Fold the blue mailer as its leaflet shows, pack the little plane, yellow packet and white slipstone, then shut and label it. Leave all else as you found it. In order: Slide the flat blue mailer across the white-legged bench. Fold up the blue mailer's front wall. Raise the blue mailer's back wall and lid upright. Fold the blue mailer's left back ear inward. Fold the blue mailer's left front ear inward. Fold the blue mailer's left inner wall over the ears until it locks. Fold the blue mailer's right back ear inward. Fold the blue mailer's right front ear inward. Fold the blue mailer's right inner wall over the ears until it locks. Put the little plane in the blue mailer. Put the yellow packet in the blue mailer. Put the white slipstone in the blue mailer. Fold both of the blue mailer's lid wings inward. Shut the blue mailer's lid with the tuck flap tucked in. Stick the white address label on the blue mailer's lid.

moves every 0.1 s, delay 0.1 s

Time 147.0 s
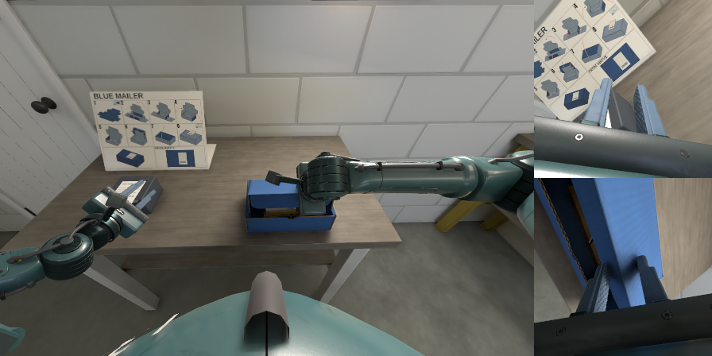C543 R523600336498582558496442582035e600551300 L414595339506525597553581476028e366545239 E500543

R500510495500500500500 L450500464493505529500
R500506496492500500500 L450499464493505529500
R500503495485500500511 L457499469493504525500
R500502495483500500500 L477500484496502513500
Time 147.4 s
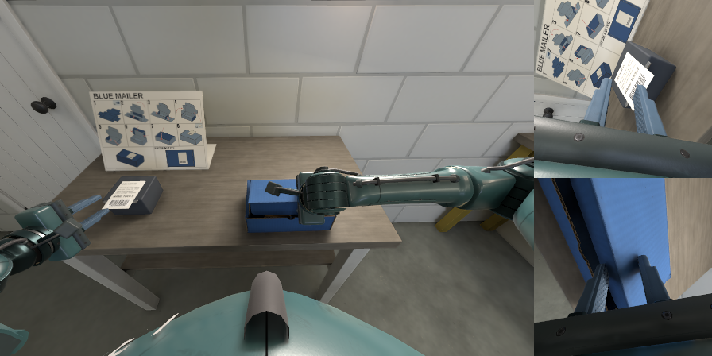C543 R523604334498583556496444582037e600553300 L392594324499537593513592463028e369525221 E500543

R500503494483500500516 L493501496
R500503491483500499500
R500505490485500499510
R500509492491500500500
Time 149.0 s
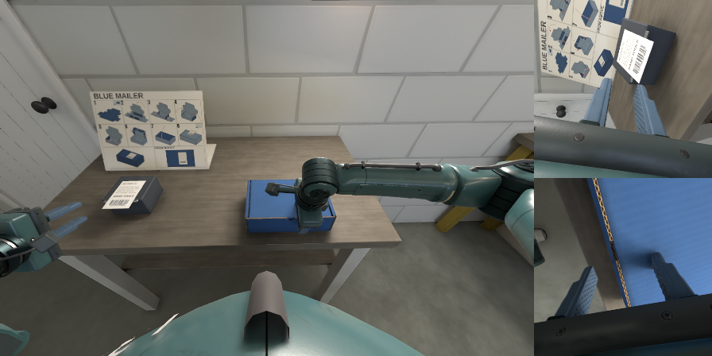C542 R523614328499596527496473596067e598556301 L387594320497540591502591460028e371520218 E500543

hold
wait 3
R501489503497505502460
R501474508495512505460
R502472515495521508460 L500500501
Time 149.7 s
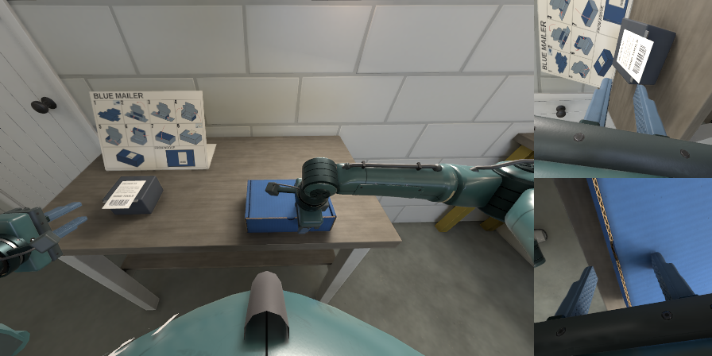C543 R524612328499596526498474596064e598555300 L386594320497540591502591460028e371520218 E500543

R503482518494528510460
R503489521493531512460
R503491522493532512463
R504491521494532511500e502499499
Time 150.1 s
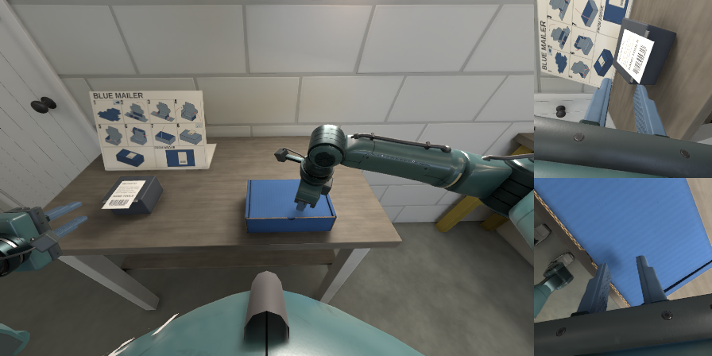C543 R524604335494598519537484592028e599554300 L386594320497540591502591460028e371520218 E500543

R503491521494532511500
R503491521494532512500
R503493520494532512500
R504493521494532511500
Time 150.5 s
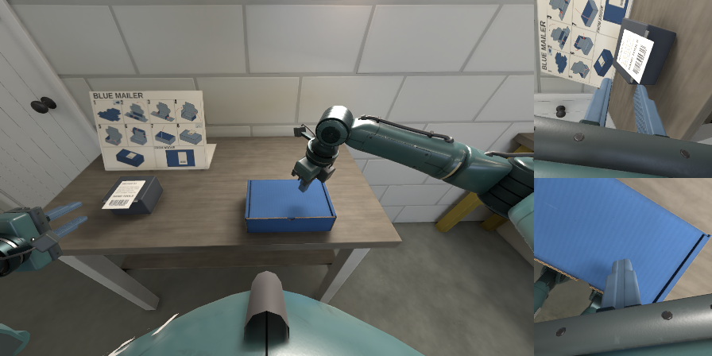C543 R526600344486598515577502564000e599554300 L386594320497540591502591460028e371520218 E500543

R503492521494532511500
R503491521494532511500
R503492519495530511500
R502495512497519507500
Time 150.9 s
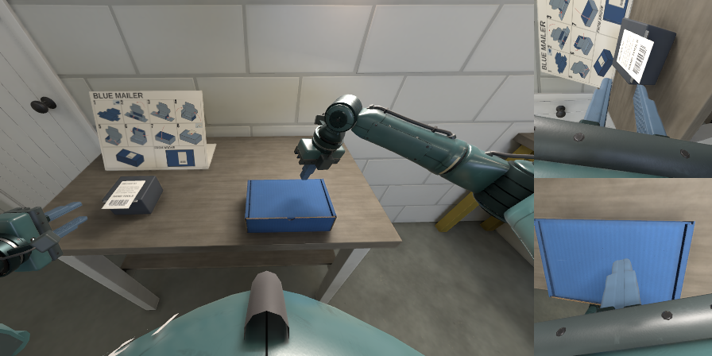C543 R527597353477596515596520522000e599556300 L386594320497541591502591460028e371520218 E500543

hold
R500500500500501500500
R500501500500500500500
hold
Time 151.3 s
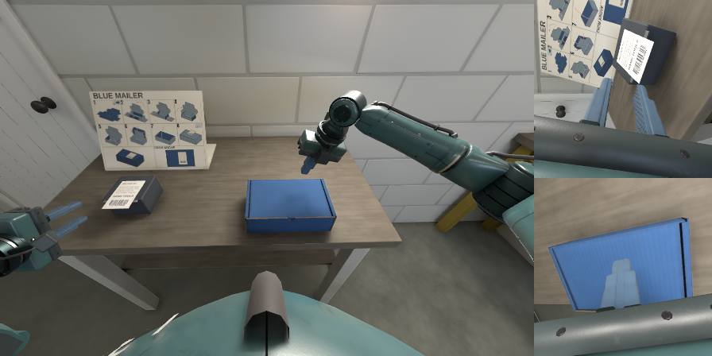C543 R527595356474595516596526504000e599556300 L386594320497540591502591460028e371520218 E500543

hold
L500500499
hold
hold
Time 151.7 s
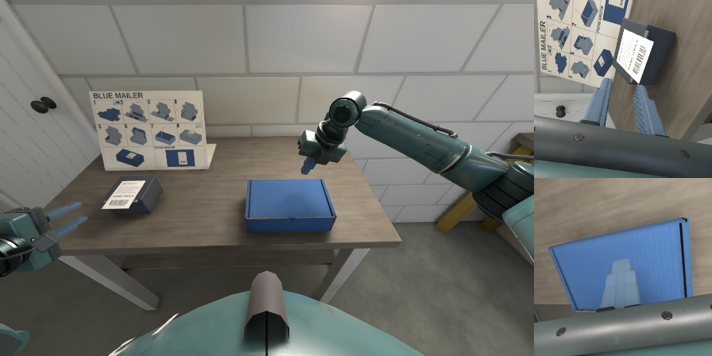C543 R527595356474595516596526504000e599556300 L387594319497541591502591460028e371520218 E500543

hold
L502516512507501500500
L504532523513501500500
L507538529514502500500
L506533529512502501500
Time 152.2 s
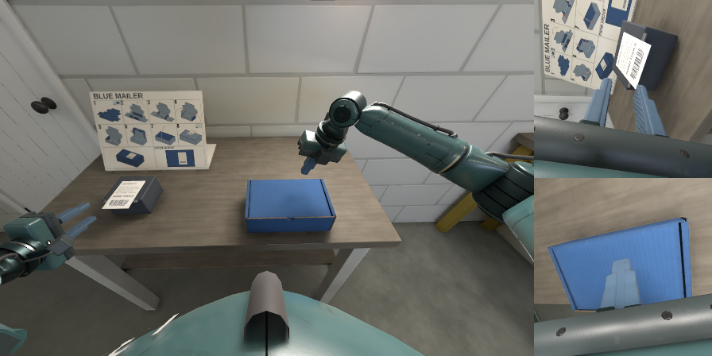C543 R527595356474595516596526504000e599556300 L387600324498532595501595468028e367530224 E500543

L504521527507501501500
L501511525503500500487
L500504517
L500502508
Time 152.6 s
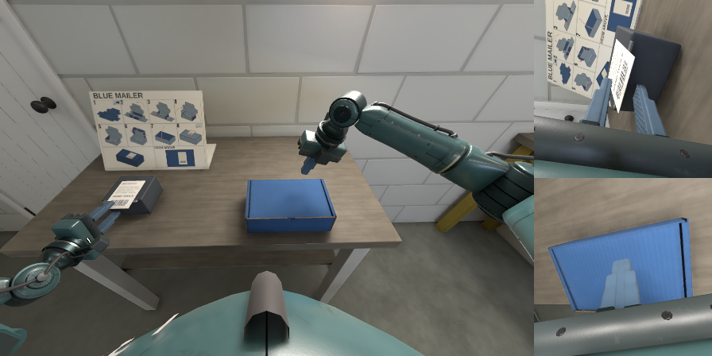C543 R527595356474595516596526504000e599556300 L389610336500520598500598480025e366544237 E500543

hold
hold
L500500500500500500485
hold
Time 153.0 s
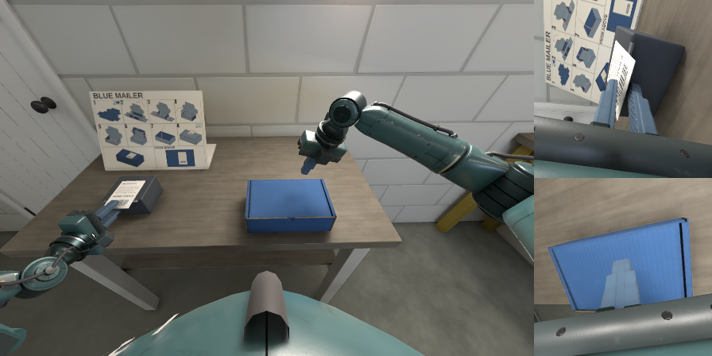C543 R527595356474595516596526504000e599556300 L389611338499520598500598480015e366546238 E500543

hold
hold
hold
hold
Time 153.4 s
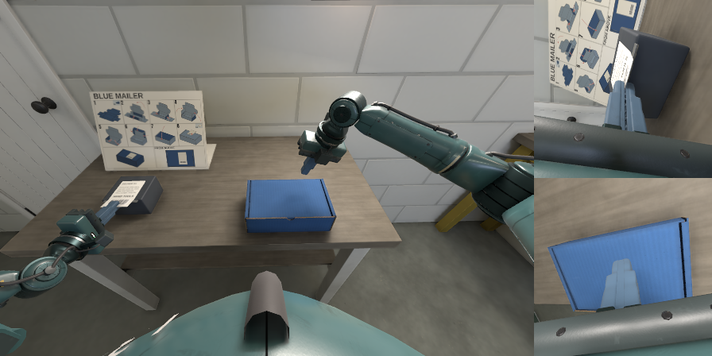C543 R527595356474595516596526504000e599556300 L389610338499519598499598481000e366545238 E500543

L500491495
L500477491
L503465490
L510464492
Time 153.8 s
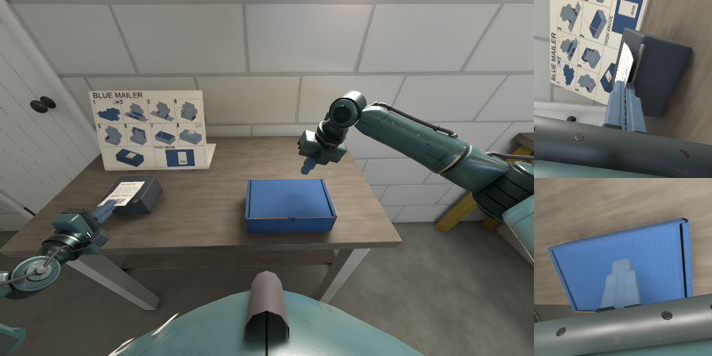C543 R527596356474595516596526504000e599556299 L389605336499520598500598480000e366542234 E500543

L527473500
L544483508
L553489512
L555491513
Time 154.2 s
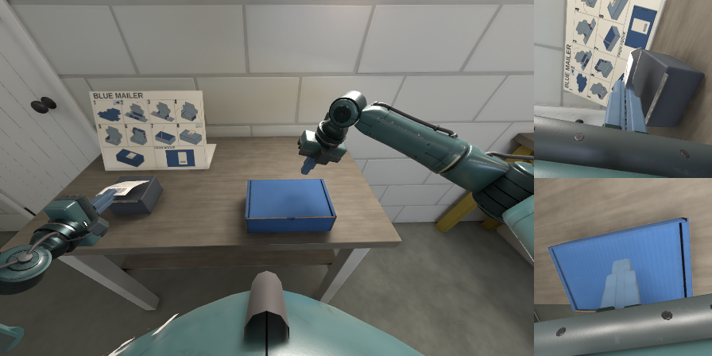C543 R527595356474595516596526504000e599556300 L400594336499520598500598480000e366539232 E500543

L554492512500499500500
L555492512
L554492513e513532546
L554491513e519530550
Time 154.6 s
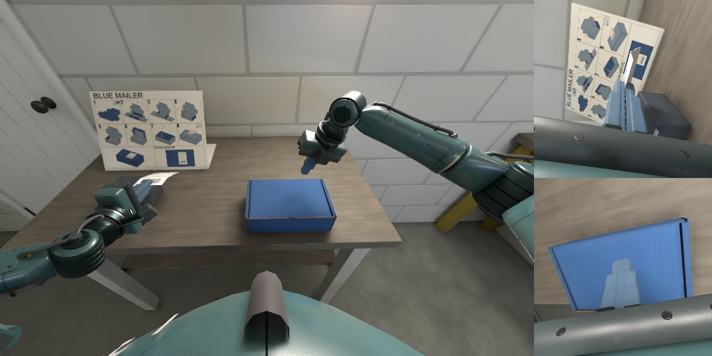C543 R527595356474595516596526504000e599556300 L423590342498520598501598480000e368552247 E500543

L555492512e525530552
Re501498500 L554494510
L555497506
L556501501500499500500
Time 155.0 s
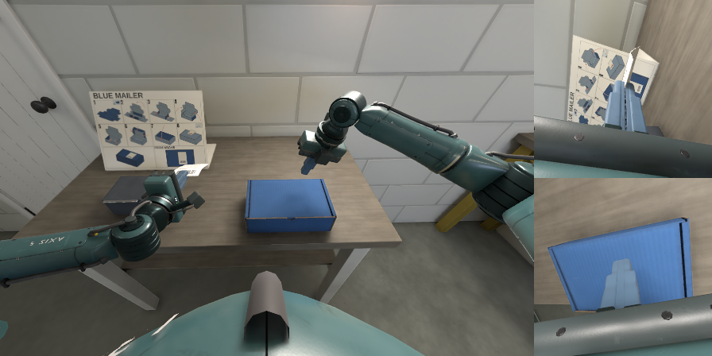C543 R527596356474595516596526504000e599556300 L446587347498520598501598480000e378565268 E500543

L556505496
L555507493
L555508493499500500500e553524529
L555508493e556520525
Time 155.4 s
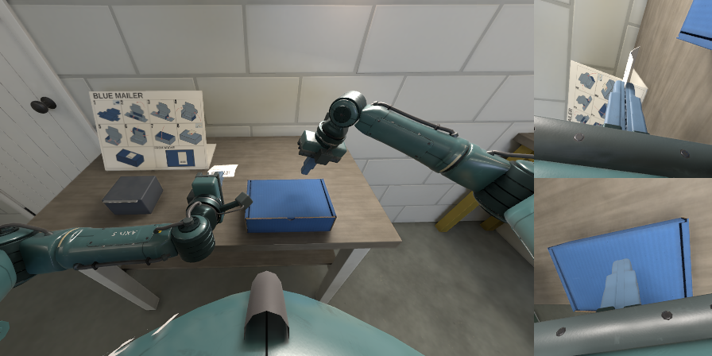C543 R527596356474595516597526504000e599556300 L470588346497520598501598480000e397578285 E500543

L556508493500499500500e558519520
L556509492e558517514
L556508492e558514510
L556508492e557511506
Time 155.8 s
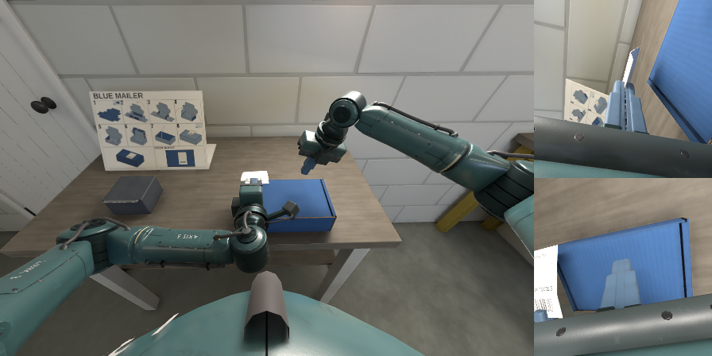C543 R527596356474595516596526504000e599556300 L494592344496521598501598479000e422587294 E500543

L555508493e556508502
L551507493500500500500e552505498
L533504495
L512502498
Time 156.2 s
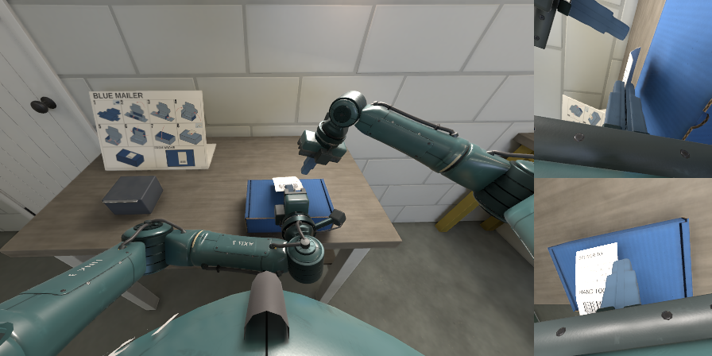C543 R527595356474595516596526504000e599556300 L517595341495520598501598480000e445590295 E500543

hold
hold
hold
hold
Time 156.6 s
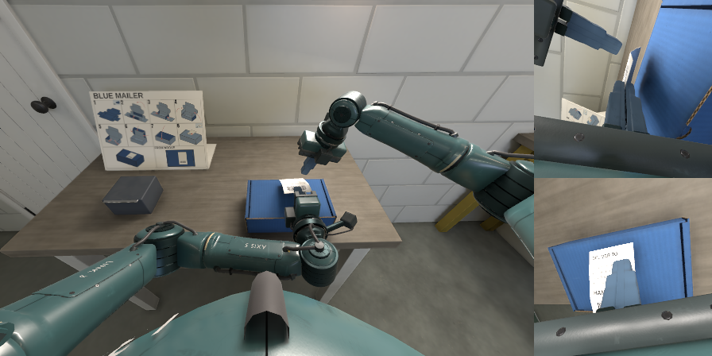C543 R527596356474595516596526504000e599556300 L520596340495520598501598480000e448591295 E500543

L501510498500502500500
L503519495500504500500
L502522495
L501519496
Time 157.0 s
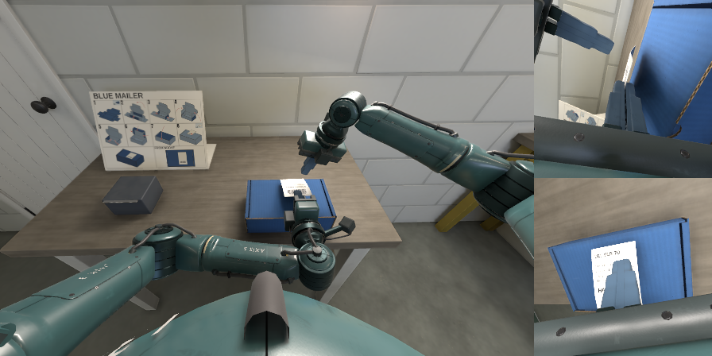C543 R527596356474595516596526504000e599556300 L521600339498520598500598480000e447592293 E500543

L500516497
R498502500 L500513497
R488511498 L500508498
R479522496500501500500 L500503500
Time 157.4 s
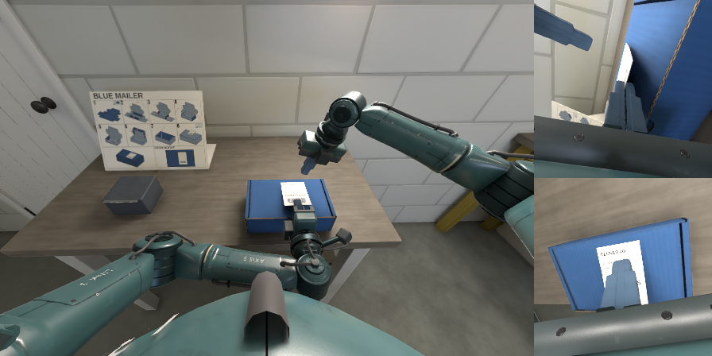C543 R527596356474595516596526504000e599556300 L521607338499520598500598480000e447595291 E500543

R483530496
R494531498
R501526500
R501517500
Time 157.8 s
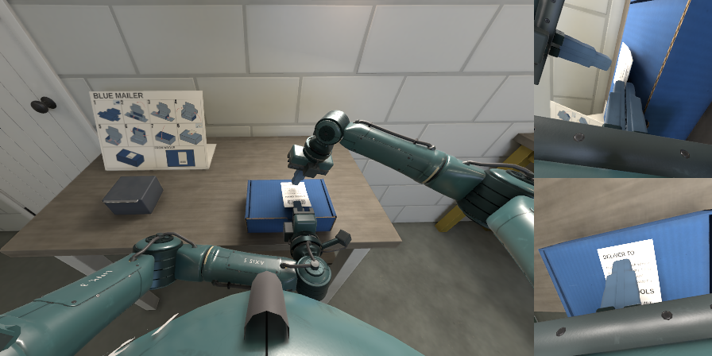C543 R521607355474595516597526503000e596561300 L521608338499520598500598480000e447595291 E500543

R500508500
hold
R500506500
hold
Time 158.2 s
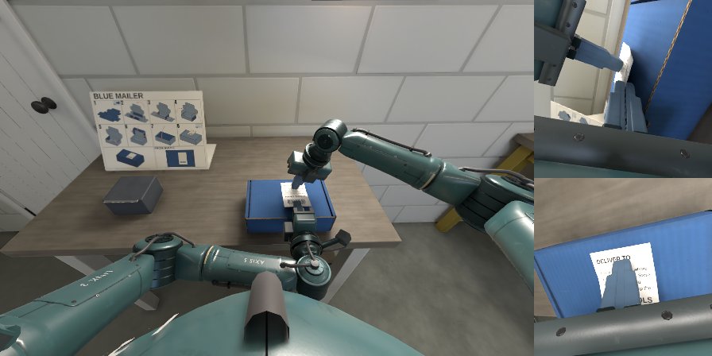C543 R521610355474595517596526504000e595563300 L521608338499520598500598480000e447595291 E500543

L500500500500500500511
hold
hold
hold
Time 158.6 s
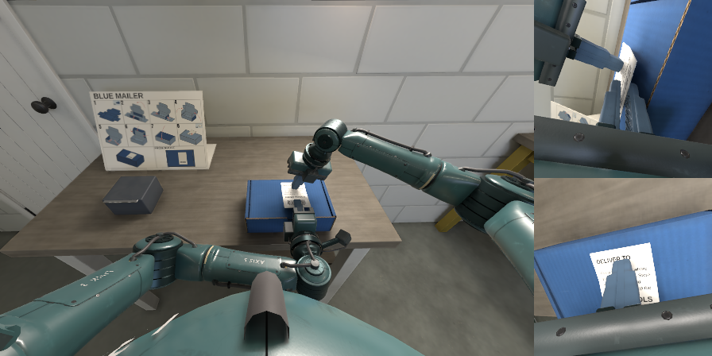C543 R521610355474595517596526504000e595563300 L521608338499520598500598480011e447595291 E500543

hold
hold
L500500498
L500499491
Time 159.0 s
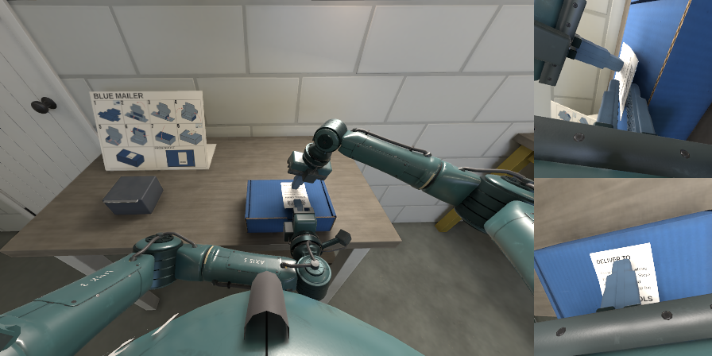C543 R521610355474595517596526504000e595563300 L521608338499520598500598480011e447595291 E500543

L500497483
R499505500 L497496476e499502498
L492495473e495508492
L484496472e487517482
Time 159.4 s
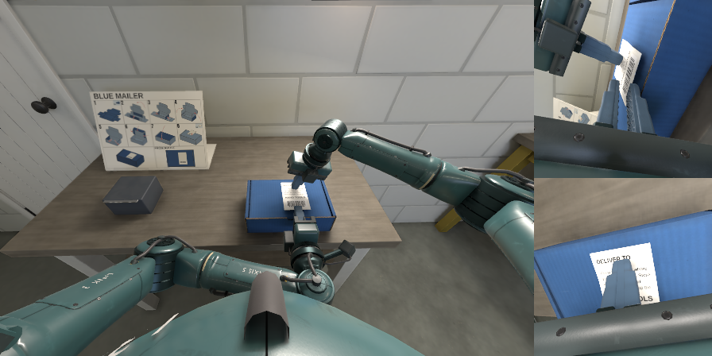C543 R521610355474595517596526504000e595563300 L520606330500520598500598480011e447596290 E500543

R500503499 L477498470e480524473
R500497494 L470499470e474526466
R500492488 L470501473e472524464
R500492479 L480501483e481514475
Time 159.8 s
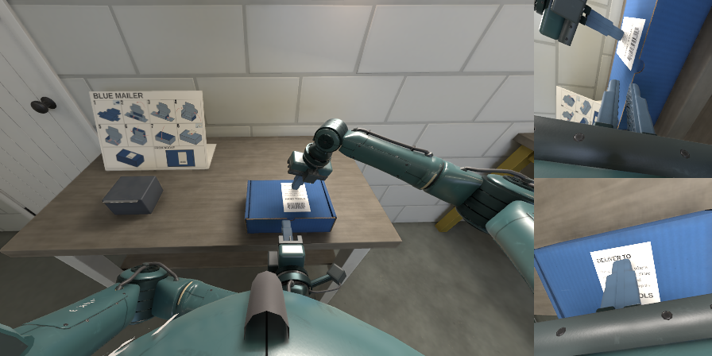C543 R521609353474595516597526503000e596563299 L510605316500521598500598479011e439605279 E500543

R500498474 L493500494
R501508481
R501514492
R500510498 L500500500500500499500
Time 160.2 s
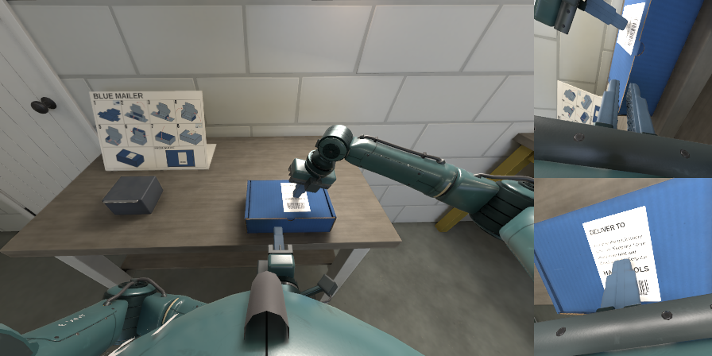C543 R522610345474595517596526503000e600563297 L507605313499520598499598480011e434608273 E500543

R500504498e501498500
R500497493
R500491487
R500491480
